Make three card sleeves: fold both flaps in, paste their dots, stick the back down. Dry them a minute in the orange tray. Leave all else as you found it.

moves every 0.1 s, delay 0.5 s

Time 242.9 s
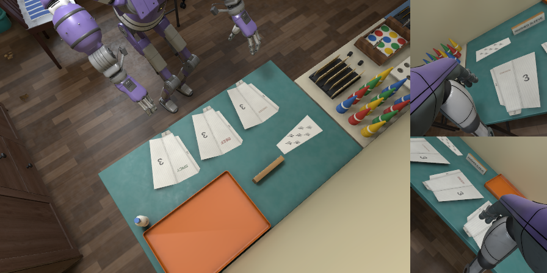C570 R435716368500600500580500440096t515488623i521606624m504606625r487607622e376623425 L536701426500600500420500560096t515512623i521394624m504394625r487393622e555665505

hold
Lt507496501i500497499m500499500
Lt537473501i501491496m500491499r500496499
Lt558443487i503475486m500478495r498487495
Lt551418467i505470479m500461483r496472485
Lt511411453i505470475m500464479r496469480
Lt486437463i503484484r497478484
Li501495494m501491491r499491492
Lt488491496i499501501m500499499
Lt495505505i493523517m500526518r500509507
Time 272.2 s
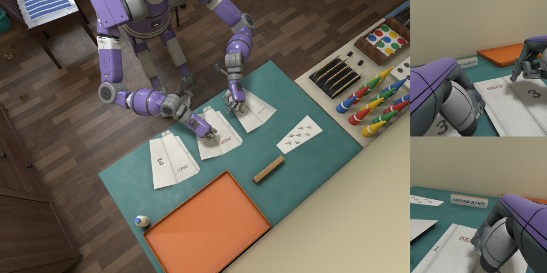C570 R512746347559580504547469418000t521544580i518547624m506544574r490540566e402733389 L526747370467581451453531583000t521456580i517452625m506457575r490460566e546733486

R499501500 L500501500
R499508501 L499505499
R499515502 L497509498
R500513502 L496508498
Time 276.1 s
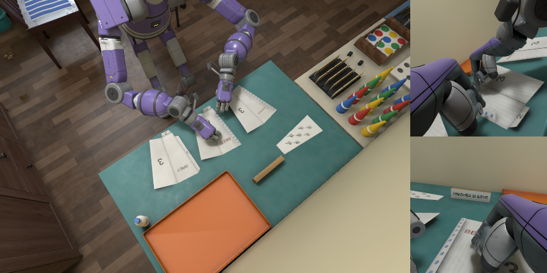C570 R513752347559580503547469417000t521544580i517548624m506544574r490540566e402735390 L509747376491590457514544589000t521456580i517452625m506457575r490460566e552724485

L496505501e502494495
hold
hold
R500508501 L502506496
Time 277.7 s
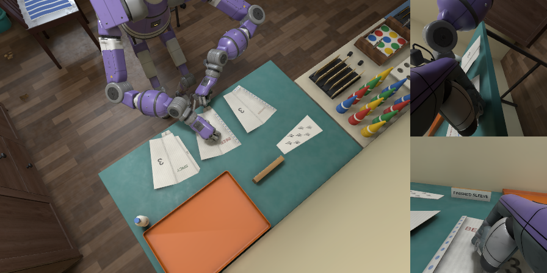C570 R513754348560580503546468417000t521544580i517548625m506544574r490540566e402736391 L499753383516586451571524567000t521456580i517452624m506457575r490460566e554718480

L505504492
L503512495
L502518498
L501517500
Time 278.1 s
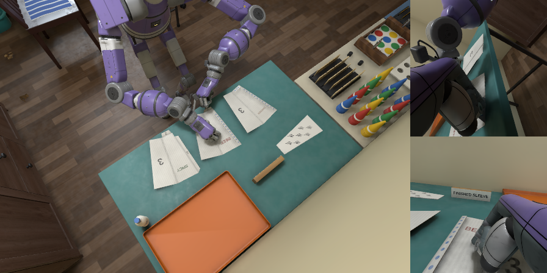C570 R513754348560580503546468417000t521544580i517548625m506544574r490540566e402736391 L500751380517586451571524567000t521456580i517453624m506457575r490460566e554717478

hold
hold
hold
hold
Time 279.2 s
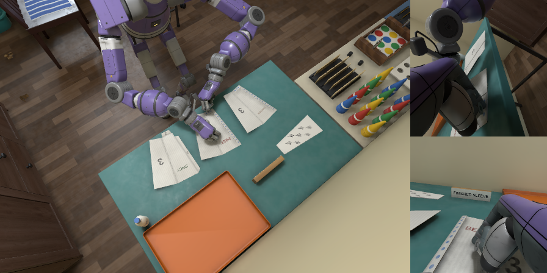C570 R513754348560580502546468418000t521544580i517549625m506544574r490540566e402736391 L501753377516584449571526566000t521456580i517454624m506457575r490460566e554718478

R501508499i500498499 L501514500i499496501
R500497500i500501500 L501502499
R497485501i501495498 L503489499503498501500
R487473504i501496499 L509481499502491510500i499496501
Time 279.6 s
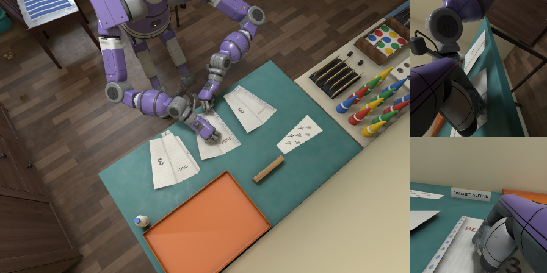C570 R513754348560580502546468417000t521544580i517549625m506544574r490540566e402736391 L501753377516584449571526566000t521456580i518454624m506457575r490460566e554718478

R475468510i500499500 L515480501502482520500i500498501
R469468513e470489494 L519485502502477527500i500499500
R471472512 L521487501502475529500i500498501
R481482507 L522488501502474530500i500499500
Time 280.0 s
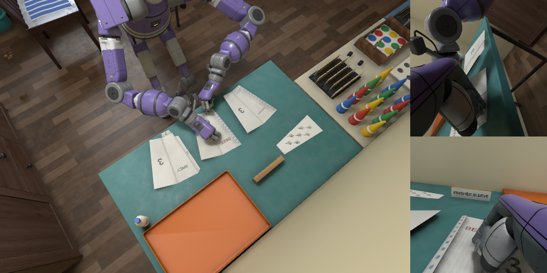C570 R513753348559580503547469417000t521544580i517549624m506544574r490540566e402736390 L502753377516586451570525567000t521456580i517453624m506457575r490460566e554717477

R493494503 L522489502503474529500i499500500
L522490502503474528500i500501500e496510513
L522490502502474528500
L521490502502474529500
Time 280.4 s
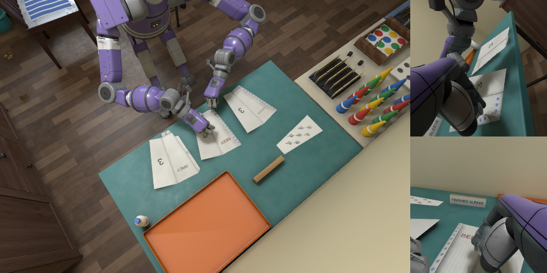C570 R502740352559580503546469417000t521544580i517547624m506544574r490540566e391732388 L508745377502590456541539582000t521456580i517453624m506457575r490460566e554719484

L520490502502476527500
L512494501501485517500
hold
L500500500
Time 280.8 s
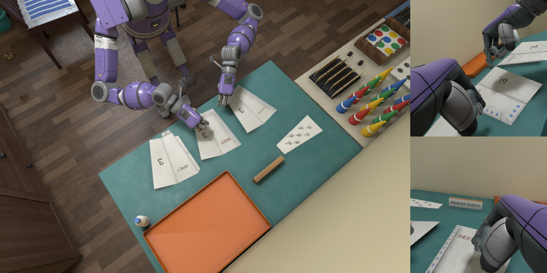C570 R499737353559580503547469417000t521544580i517548624m506544574r490540566e389731388 L516740378480588457490542590000t521456580i517452625m506457575r490460566e553724490

hold
hold
B500498500
B501493500
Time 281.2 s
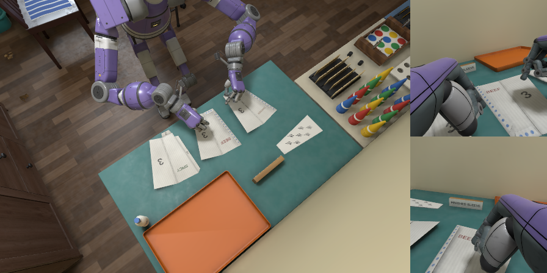C570 R499737353559580503547469417000t521544580i517548624m506544574r490540566e389731388 L522737379466580451454531583000t521456580i517453624m506457575r490460566e550728492

B501487500
L499501499501499500500 B502481500
B502477500
L499500499500500500500 B503473500
B503469500
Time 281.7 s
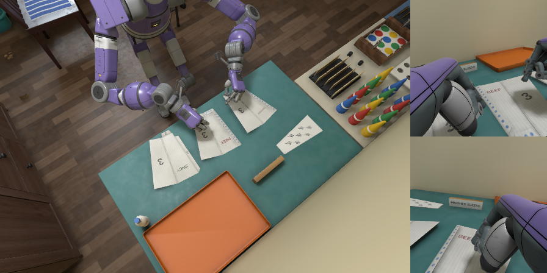C570 R499737353559581503547469417000t521544580i517548624m506544574r490540566e389731387 L522737379466580451454531583000t521456580i517453624m506457575r490460566e550727491

B503466500
B503464500
B504463500
B504463500
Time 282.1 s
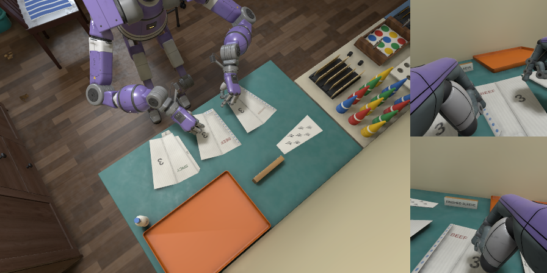C570 R492737348559581503547469417000t521544580i517548624m506544574r490540566e381731382 L515737374467581451453531583000t521456580i517453624m506457575r490460566e542728486

B504463500
B503464500
B503465500
B503468500
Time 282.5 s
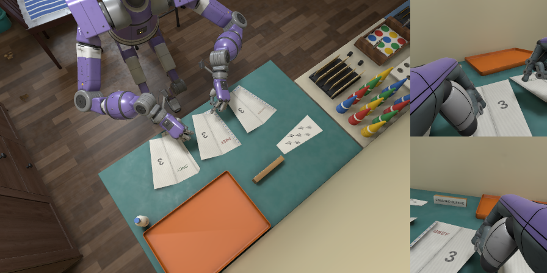C570 R480737340559580503547469417000t521544580i517548624m506544574r490540566e368731373 L503737366466580451453531583000t521456580i517453624m506457575r490460566e529728477

B503472500
B503476500
L501500501 B502480500
B501485500
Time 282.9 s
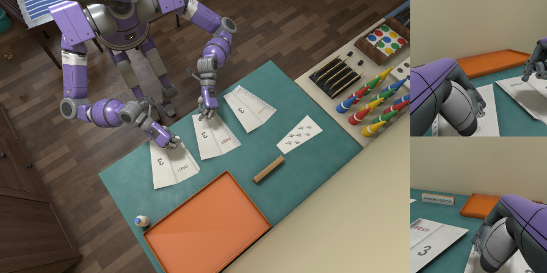C570 R467737331559580503547469417000t521544580i517548624m506544574r490540566e356731365 L490737357467580451453531583000t521456580i517453624m506457575r490460566e517728468

B501491500
hold
hold
hold
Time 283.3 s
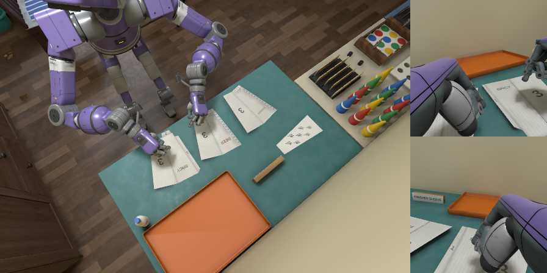C570 R458737324559580503547469417000t521544580i517548624m506544574r490540566e347731359 L480737350467581451453531583000t521456580i517453624m506457575r490460566e508728462

hold
hold
hold
hold
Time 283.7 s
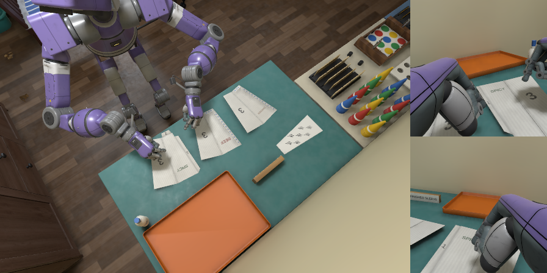C570 R455737322559580503547469417000t521544580i517548624m506544574r490540566e345731357 L478737348467581451453531583000t521456580i517453624m506457575r490460566e506728461

R512510492500501500500 L503511488500501500500
R523520485500502500500 L506521476
R527526483 L507526473500502500500
R522526485500502500500 L505525478
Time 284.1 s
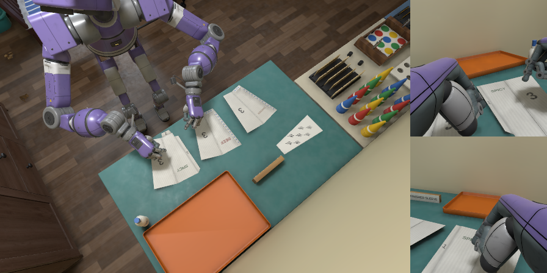C570 R455737322559580503547469417000t521544580i517548624m506544574r490540566e345731357 L478737348467580451453531583000t521456580i517453624m506457575r490460566e506728461

R512523492 L501522488
R504521498 L498520495
R500513500 L499512499
R500505501
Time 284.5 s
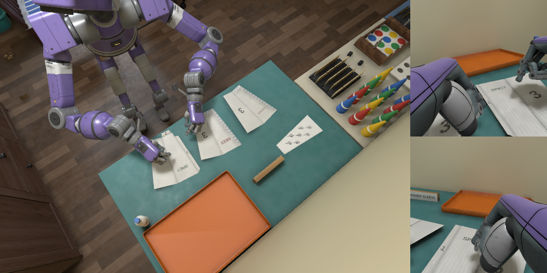C570 R462744318559581503545470416000t521544580i517548624m506544574r490540566e353733358 L480744341466581452455531584000t521456580i517453624m506457575r490460566e504730456

L500500500
hold
R500501500 L500501500
R499508501 L499505499
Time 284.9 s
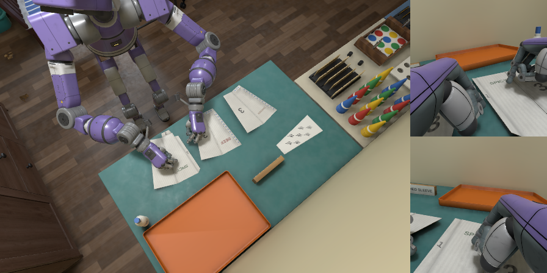C570 R465752316559581502544469416000t521544580i517548624m506544574r490540566e356736360 L480752338465581452455531584000t521456580i517453624m506457575r490460566e501733454

R499515502 L497509498
R499512501 L496507498
Ri499503501 L496504497
L496502496
L496501496i500499500
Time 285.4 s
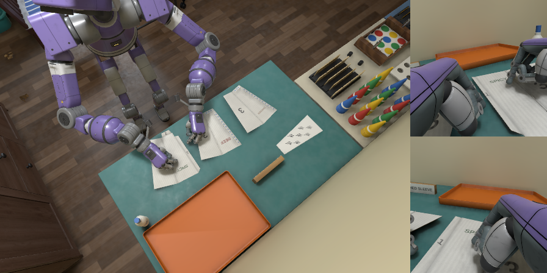C570 R465753316559580502544469416000t521544580i517548624m506544574r490540566e356736361 L480753337466581452455531584000t521456580i517453624m506457575r490460566e501734454

L496499496
L496496496
L495495496
L494496495i499497501
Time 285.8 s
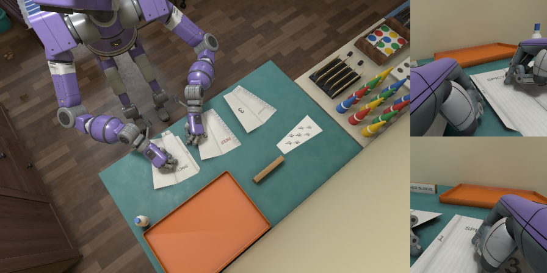C570 R465754316560580501544468416000t521544580i517548624m506544574r490540566e356737362 L478754336466580451455531584000t521456580i517453624m506457575r490460566e499735453

L493499494
Ri500501500 L492500494
L492502494i499496501
Ri500502500 L493505494
